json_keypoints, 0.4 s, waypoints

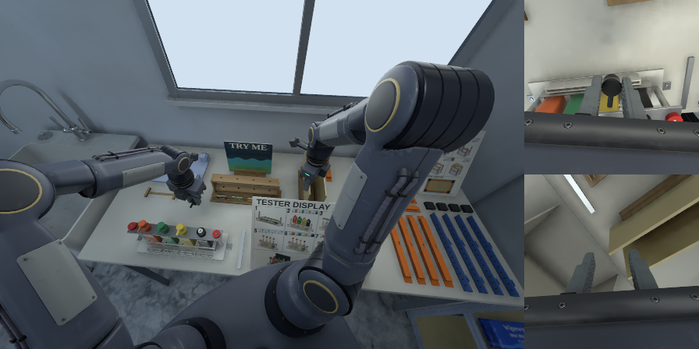R 349 -362 212, 0 0 -100, 50 -87 0, 42. L 483 34 163, 1 0 -100, -67 -74 -1, 23. Base. Head -25 52. Camera 41 -33 798, 56 -26 -79, -42 -91 0
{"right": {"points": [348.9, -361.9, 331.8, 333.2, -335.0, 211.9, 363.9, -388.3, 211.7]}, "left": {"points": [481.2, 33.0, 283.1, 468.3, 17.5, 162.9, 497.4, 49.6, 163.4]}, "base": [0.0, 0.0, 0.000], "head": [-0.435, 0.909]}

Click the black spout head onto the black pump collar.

{"right": {"points": [348.8, -361.9, 331.9, 333.2, -335.1, 212.0, 363.9, -388.4, 211.9]}, "left": {"points": [391.9, 42.3, 310.1, 382.9, 27.5, 190.0, 401.8, 57.3, 190.2]}, "base": [0.0, -0.1, 0.000], "head": [-0.433, 0.909]}
